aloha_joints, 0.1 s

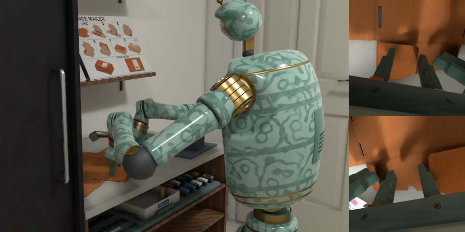R joints 68 14 -66 90 82 -87 -97, 542 50 35, 20 44 -88, 18 -89 -41, 39. L joints 57 43 -55 111 83 -86 -93, 530 141 37, 32 -37 -87, 5 -91 41, 40. Torso joints 240. Base. Camera -241 1448 544, 38 -90 -21, -92 -39 1
[1.000, 0.753, -0.962, 1.942, 1.447, -1.495, -1.617, 0.37, 1.186, 0.241, -1.155, 1.567, 1.423, -1.519, -1.699, 0.35, 0.240, 0.000, 0.000, 0.000]

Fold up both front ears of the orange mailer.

[1.005, 0.782, -0.985, 2.049, 1.315, -1.567, -1.500, 0.36, 1.199, 0.279, -1.192, 1.692, 1.292, -1.569, -1.572, 0.36, 0.240, 0.000, 0.000, 0.000]
